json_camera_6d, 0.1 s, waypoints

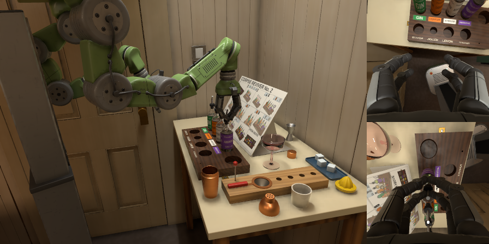R 179 -24 949, 8 93 37, -99 12 -11, 0, tips 19 -6 146, 18 7 146, -18 9 147, -18 -9 147. L -103 -76 1080, 48 78 41, 23 34 -91, 64, tips 18 40 146, 18 -40 146, -18 -39 146, -18 40 146. Base. Camera 529, -7 -93 -36
{"right": {"position": [0.179, -0.024, 0.949], "rotation": [0.147, 0.356, -0.923, -0.986, 0.124, -0.109], "gripper": 0.000, "thumb": [0.019, -0.006, 0.146], "index": [0.018, 0.007, 0.146], "middle": [-0.018, 0.009, 0.147], "ring": [-0.018, -0.009, 0.147]}, "left": {"position": [-0.103, -0.076, 1.080], "rotation": [0.849, -0.528, 0.017, 0.229, 0.339, -0.912], "gripper": 0.064, "thumb": [0.018, 0.040, 0.146], "index": [0.018, -0.040, 0.146], "middle": [-0.018, -0.039, 0.146], "ring": [-0.018, 0.040, 0.146]}, "base": [0.000, 0.000, 0.000]}

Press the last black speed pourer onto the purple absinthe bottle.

{"right": {"position": [0.179, -0.014, 0.953], "rotation": [0.146, 0.355, -0.924, -0.986, 0.130, -0.106], "gripper": 0.000, "thumb": [0.019, -0.004, 0.145], "index": [0.018, 0.004, 0.145], "middle": [-0.018, 0.002, 0.145], "ring": [-0.018, -0.002, 0.145]}, "left": {"position": [-0.102, -0.076, 1.080], "rotation": [0.849, -0.528, 0.016, 0.229, 0.340, -0.912], "gripper": 0.064, "thumb": [0.018, 0.040, 0.146], "index": [0.018, -0.041, 0.146], "middle": [-0.018, -0.040, 0.146], "ring": [-0.018, 0.041, 0.146]}, "base": [0.000, 0.000, 0.000]}
